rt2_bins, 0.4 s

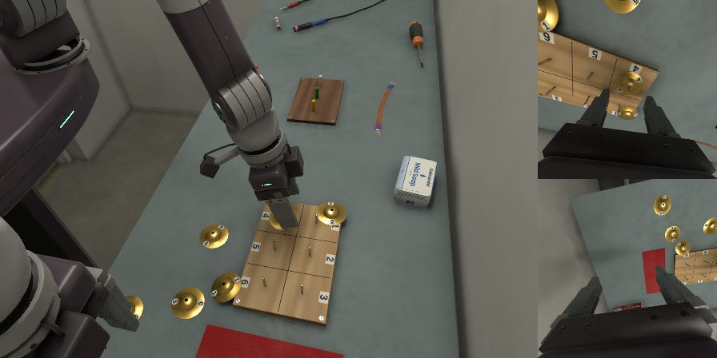R 401 -255 209, 0 0 -100, -1 100 0, 94. L 494 89 49, 23 4 -97, -16 99 0, 60. Camera 604 -309 555, -23 65 -73, 97 24 -9

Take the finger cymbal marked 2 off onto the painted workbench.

0 128 128 128 128 128 128 0 168 142 137 121 156 150 93
